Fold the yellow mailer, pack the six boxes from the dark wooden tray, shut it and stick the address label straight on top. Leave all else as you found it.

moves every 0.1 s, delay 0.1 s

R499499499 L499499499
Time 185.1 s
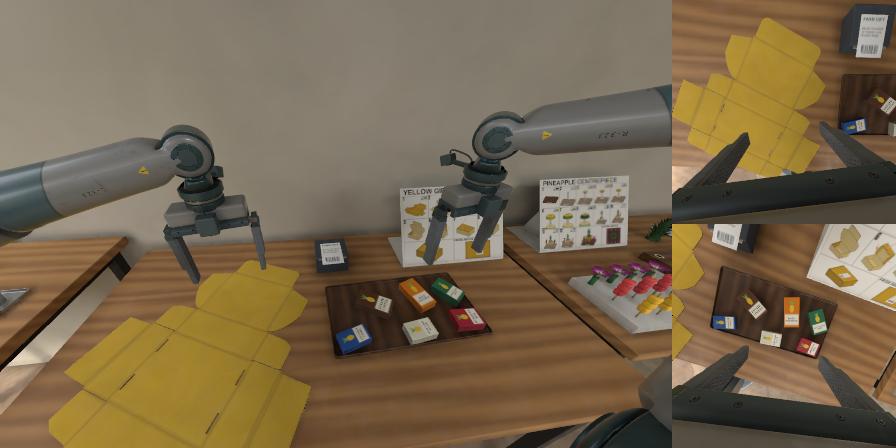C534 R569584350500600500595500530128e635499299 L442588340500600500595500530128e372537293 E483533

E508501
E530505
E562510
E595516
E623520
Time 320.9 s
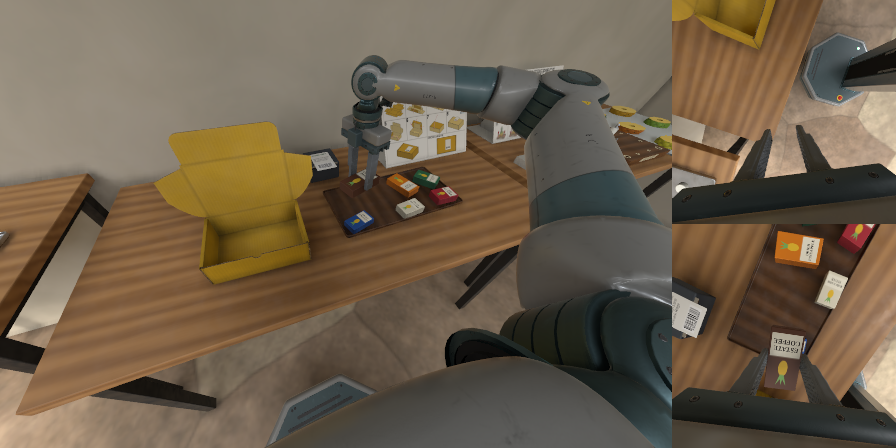C548 R518599385500600500567500425056e598534355 L390571269500600500574500433045e340522203 E477547

R479499470500465500500
R474499470500465500500
R461499469500467500500
R449499469500470500500
R439499470499475500500
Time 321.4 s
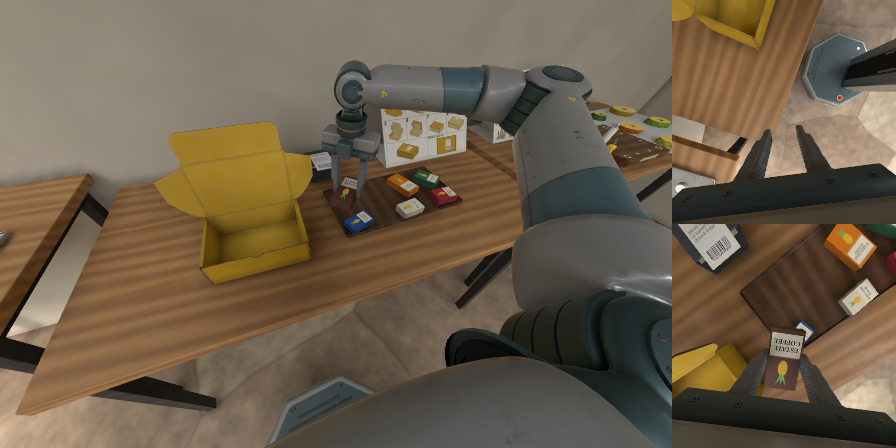C548 R504598373500600501595500467056e588533359 L390571269500600500574500433045e340522203 E477547

R434499472499478500500e436496516
R431499474500481500500e434494513
R430498476500483501500
R430498476500484501500
R431498476500485501500
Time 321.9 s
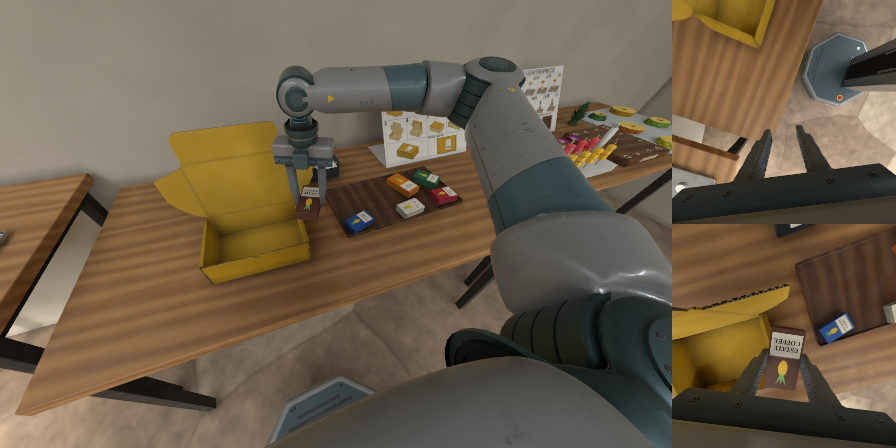C548 R480598364501600500600499492056e568531364 L390571269500600500574500433045e340522203 E477547

R431499476500485501500
R431499476500485501500
R430499476500485501500
R430499476501485501500e428500488
R431500477501485501500e429500484
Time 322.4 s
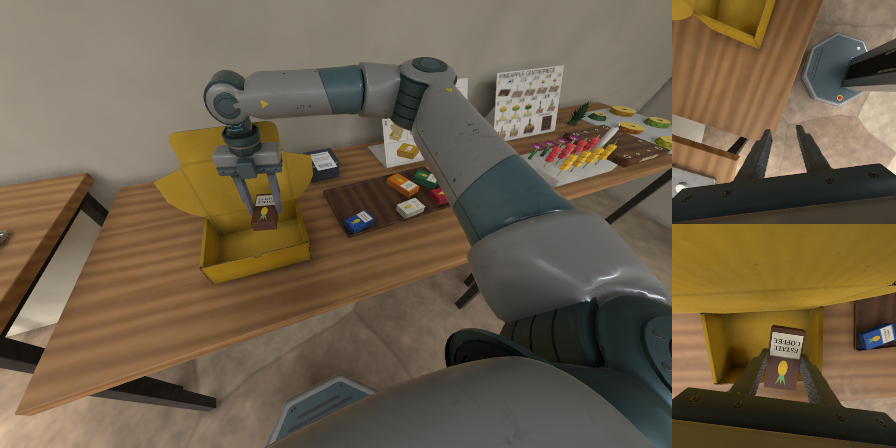C548 R452598355501600499599499513056e540531363 L390571269500600500574500433045e340522203 E477547

R434502478501485501500e431501481
R447513482500488501500
R462527487500491501500
R479541493
R491551497
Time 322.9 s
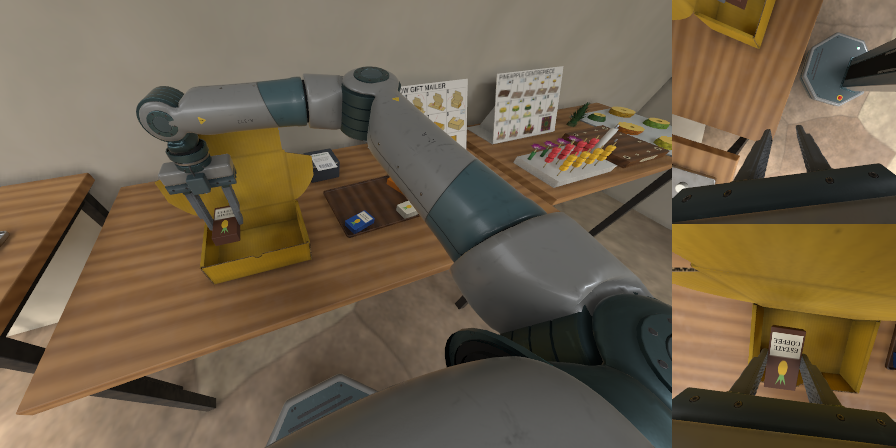C548 R429605347501600500595500530056e514536357 L390571269500600500574500433045e341522204 E477547

R498559498
R500563499
R501553499
R501538499
R502521499
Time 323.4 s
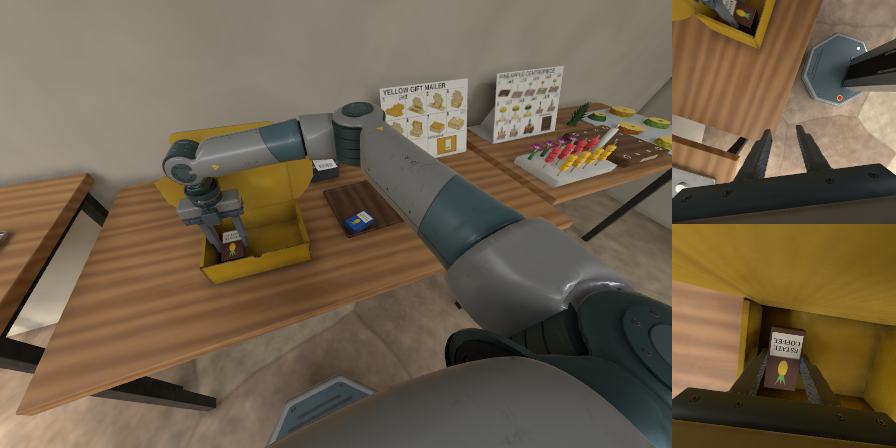C548 R428627347500600500595500531056e512549357 L390571269500600500574500433045e340522203 E477547

hold
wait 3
R501499500
hold
hold
hold
